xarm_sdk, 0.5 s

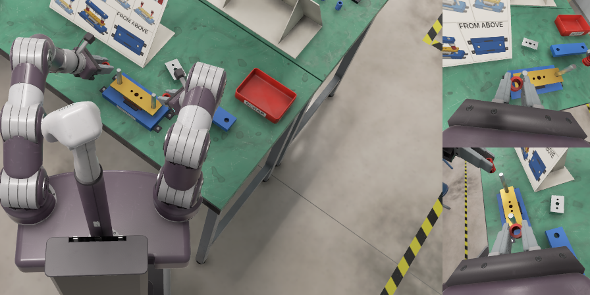R 455 -170 158, 50 49 -71, 70 -71 0, 25. L 569 19 159, 38 -61 -70, -85 -53 0, 25. Base. Camera -513 -107 1802, 43 -12 -89, -6 -99 11
right.set_servo_cartesian([454.6, -170.1, 158.4, 179.9, -44.4, 44.6])
right.set_gripper_position(223)
left.set_servo_cartesian([569.2, 18.9, 158.8, -180.0, -45.8, -57.8])
left.set_gripper_position(223)
base.move(0.0, 0.0, 0.0)

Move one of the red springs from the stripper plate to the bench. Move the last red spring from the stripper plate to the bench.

right.set_servo_cartesian([421.8, -224.8, 73.1, 179.9, -43.8, 35.9])
right.set_gripper_position(0)
left.set_servo_cartesian([569.4, 94.3, 74.9, -179.8, -45.8, -57.8])
left.set_gripper_position(133)
